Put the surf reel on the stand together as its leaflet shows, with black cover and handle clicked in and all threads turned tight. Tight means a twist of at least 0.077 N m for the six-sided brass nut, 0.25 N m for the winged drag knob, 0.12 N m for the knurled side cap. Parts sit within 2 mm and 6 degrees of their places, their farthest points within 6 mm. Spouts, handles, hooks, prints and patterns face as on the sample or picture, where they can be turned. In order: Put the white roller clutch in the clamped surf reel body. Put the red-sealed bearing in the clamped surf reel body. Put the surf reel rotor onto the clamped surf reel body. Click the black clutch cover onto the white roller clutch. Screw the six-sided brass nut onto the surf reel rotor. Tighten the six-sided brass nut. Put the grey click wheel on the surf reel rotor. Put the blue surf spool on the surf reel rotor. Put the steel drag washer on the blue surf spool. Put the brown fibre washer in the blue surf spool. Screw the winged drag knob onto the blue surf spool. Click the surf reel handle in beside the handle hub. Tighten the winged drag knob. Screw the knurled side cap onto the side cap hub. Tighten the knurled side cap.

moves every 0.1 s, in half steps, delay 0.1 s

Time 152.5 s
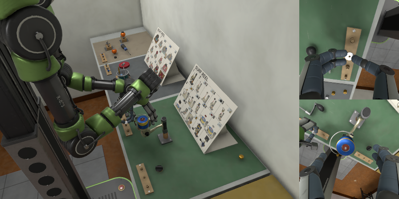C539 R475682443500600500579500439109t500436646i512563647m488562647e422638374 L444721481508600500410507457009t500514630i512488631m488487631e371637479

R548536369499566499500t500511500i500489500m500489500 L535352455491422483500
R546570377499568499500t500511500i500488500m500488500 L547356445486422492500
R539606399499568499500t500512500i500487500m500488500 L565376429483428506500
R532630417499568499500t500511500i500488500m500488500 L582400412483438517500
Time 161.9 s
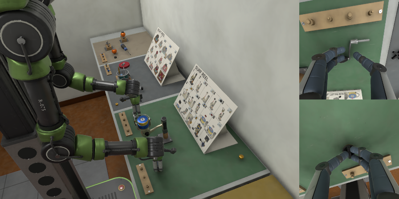C539 R488730410500600500497500400004t500490645i512511646m488512646e410637372 L459724500499600500491500600020t500519646i512482647m488482647e379638480

R497480500 L496522499
R497468500 L496538499
R499462499 L499544499
R499468499 L499538499499502499500
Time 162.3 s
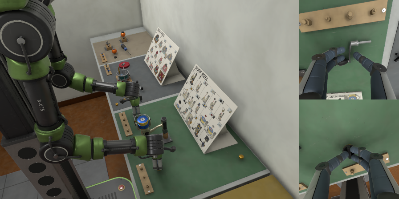C539 R488725410500600500497500400004t500490645i512511646m488512646e408637372 L459728500500600500491500600020t500519646i512482647m488482647e380638480

R499476499 L499526499
L497514500
hold
hold
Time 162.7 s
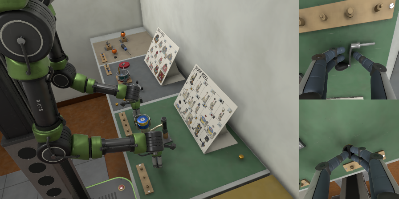C539 R488722410500600500497500400004t500490645i512511646m488512646e407637372 L459732500501600499492501600020t500519646i512482647m488482647e381638480

hold
R497466503500484500500 L499502499t500495500i500505500m500505500
R495430511500468500500t500506498i500493498m500493497 Lm500506500
R488392527501450499500 Lt500494500i500505500m500506500
R478376546500440500500 Lt500494500i500506500m500506500
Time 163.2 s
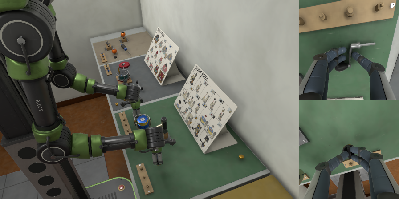C539 R487715411500600500508500400005t500490645i512511646m488512646e407637371 L459732500501600499492501600012t500515646i512486647m488486647e381638480

R473370563500432500500 Lt500494500i500505500m500506500
R468370577500430500500 Lt500494500i500506500m500506500
R465378588500430500500 Lt500499500i500503500m500506500
R459388600500430500500 Lt500496498i500503498m500503498
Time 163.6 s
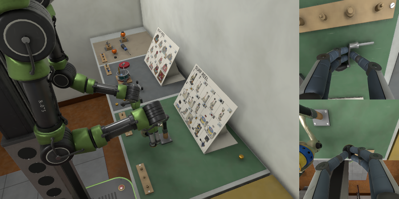C539 R483694422501600500545500411005t500489645i512511646m488511646e410637370 L459732500501600499492501600002t500510647i512490648m488491648e381638480

R454416611499430501500 L497502500t500493496i500505497m500505497
R451446620499432501500 Lt500490495i500507497m500506496
R455474610500440503500
R464490590501450501500 Lm500507497
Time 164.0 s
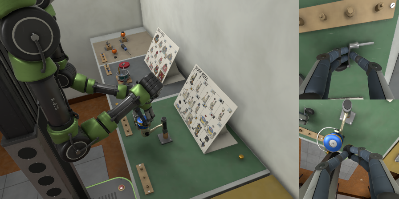C539 R475680442501600499579499438005t500489645i512511646m488511646e423638375 L459732500501600499492501600001t500509645i512490647m488491647e381638480

R476498554501468501500
R486500526
hold
hold
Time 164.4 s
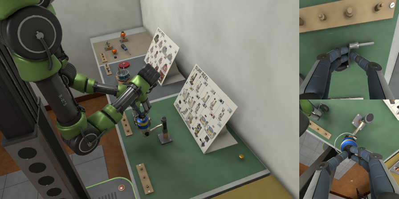C539 R472679449501600500587499450005t500489645i512511646m488511646e427638379 L459732500501600499492501600001t500509645i512490647m488491647e381638480

hold
R500508497501500501500 L499488499
R500514497 L499476499
R500520497 L499462499
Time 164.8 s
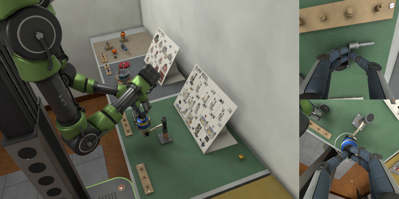C539 R473680449500600500587500450005t500489645i512511646m488511646e427638379 L459731500501600499492501600001t500508645i512490647m488491647e381638480

R499520499 L499456499
L499460499
L499472499t500493497i500508496m500508496
Rt500508497m500496499 L497486500
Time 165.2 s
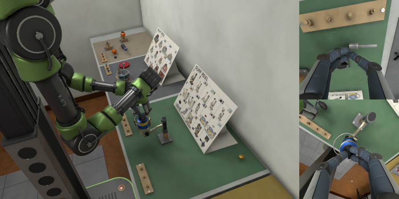C539 R472682449500600500587500450004t500489645i512510646m488511645e426638379 L459724500501600499492501600000t500508645i512490647m488491647e378638480

hold
L500498500
hold
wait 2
R499502499500534500500
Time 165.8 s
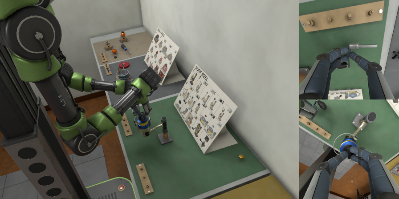C539 R473682449500600500587500450004t500489645i512510646m488511646e426638379 L459723500501600499492501600000t500508645i512491646m488491647e378638480

R499502499500570500500
R497502497500608500500
R497502497500626500500
R497502497500636500500
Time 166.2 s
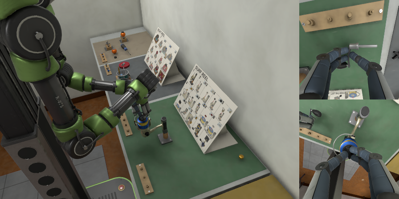C539 R473682449500600500567500426004t500489645i512510646m488511646e423638375 L459723500501600499492501600000t500508645i512491646m488491647e378638480

R496504499500636500500
R496502499501628499500
R496502499501614499500
R496502499503578497500
